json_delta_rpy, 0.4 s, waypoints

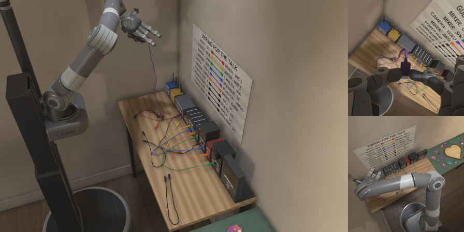R 563 270 563, 50 -3 -87, 51 -79 32, 12, tips 0 -20 158, 30 107 171, 0 16 161, -30 101 174. Base. Camera 155 -1349 1382, 26 72 -64, 94 -35 -1

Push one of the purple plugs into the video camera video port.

{"arm": {"position": {"x": -1.8, "y": 10.6, "z": 88.3}, "rotation": {"roll": -2.9, "pitch": -8.8, "yaw": 1.7}, "grip": 0.00, "thumb": {"thumb_x": 0.0, "thumb_y": 16.2, "thumb_z": -10.2}, "index": {"index_x": 0.0, "index_y": 1.3, "index_z": -0.6}, "middle": {"middle_x": 0.0, "middle_y": -25.8, "middle_z": -17.9}, "ring": {"ring_x": 0.0, "ring_y": 6.3, "ring_z": -3.7}}}
